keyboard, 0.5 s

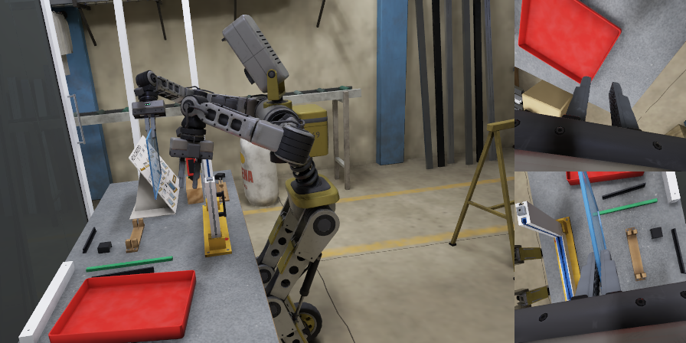R -399 311 1476, 6 87 -49, -99 -1 -14, 5. L -219 374 1104, -19 97 -16, 93 23 27, 26. Base. Camera 1436, -2 31 95, 100 8 0

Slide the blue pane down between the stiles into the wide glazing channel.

R> d96 r62 w13 x5
